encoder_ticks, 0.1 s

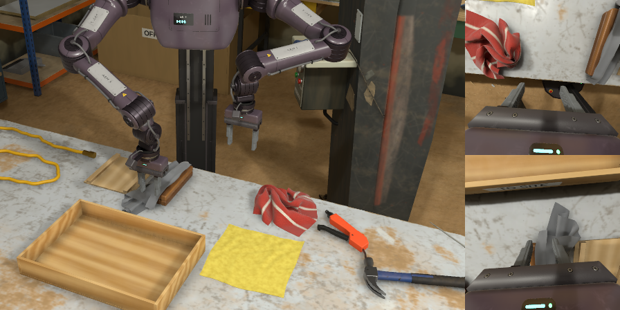R joints 62 27 -91 76 -70 -21 -22, 477 -124 75, 0 0 -100, -38 -92 0, 40. L joints 64 48 -87 119 -83 -23 -44, 349 162 172, 0 0 -100, -38 -92 0, 72. Torso joints 881. Base. Camera 1945 68 1114, -85 3 -53, 2 100 3
2756,2356,1018,2914,1247,1813,1798,40,2781,2594,1056,3399,1099,1788,1552,72,881,0,0,2048

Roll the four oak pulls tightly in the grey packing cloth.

2753,2353,1015,2904,1254,1813,1791,40,2781,2593,1056,3398,1099,1788,1552,72,881,0,0,2048
